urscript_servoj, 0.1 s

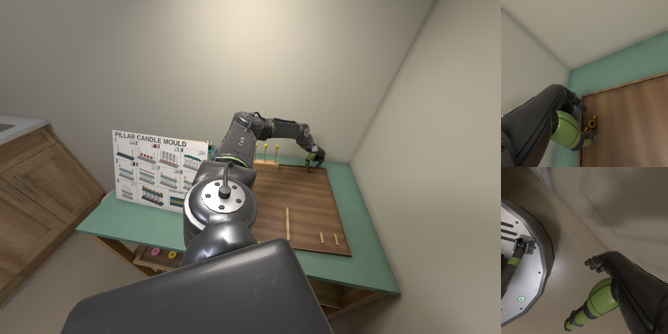R joints 20 28 -109 31 105 -22 23, 123 -332 437, -71 23 -67, 61 -28 -74, 96, tips 15 -12 123, 21 106 124, 4 106 125, -13 107 122, -28 104 102. L joints 76 70 -99 56 120 -36 -32, 523 582 877, -1 -3 -100, -100 5 0, 23, tips 15 -20 125, 15 -73 125, 6 -43 74, -10 -41 66, -22 -39 60. Torso joints 450. Base. Head 73 42. Camera 47 82 1426, 22 71 -67, 96 -29 0
servoj([0.3474, 0.4859, -1.9011, 0.5354, 1.8400, -0.3779, 0.3944]) # right
rq_move(0) # right
set_thumb([0.015, -0.012, 0.123]) # right
set_index([0.021, 0.106, 0.124]) # right
set_middle([0.004, 0.106, 0.125]) # right
set_ring([-0.013, 0.107, 0.122]) # right
set_little([-0.028, 0.104, 0.102]) # right
servoj([1.3309, 1.2296, -1.7321, 0.9735, 2.0979, -0.6270, -0.5554]) # left
rq_move(195) # left
set_thumb([0.015, -0.020, 0.125]) # left
set_index([0.015, -0.073, 0.125]) # left
set_middle([0.006, -0.043, 0.074]) # left
set_ring([-0.010, -0.041, 0.066]) # left
set_little([-0.022, -0.039, 0.060]) # left
set_torso([0.450])
set_base([0.000, 0.000, 0.0000])
set_head([1.2726, 0.7303])

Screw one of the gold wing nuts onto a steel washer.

servoj([1.3148, 1.2217, -1.7250, 0.9651, 2.1081, -0.6156, -0.5710]) # left
set_thumb([0.015, -0.021, 0.125]) # left
set_index([0.015, -0.072, 0.125]) # left
set_middle([0.006, -0.043, 0.075]) # left
set_ring([-0.010, -0.040, 0.066]) # left
set_little([-0.021, -0.039, 0.060]) # left
set_base([0.000, 0.000, -0.0002])
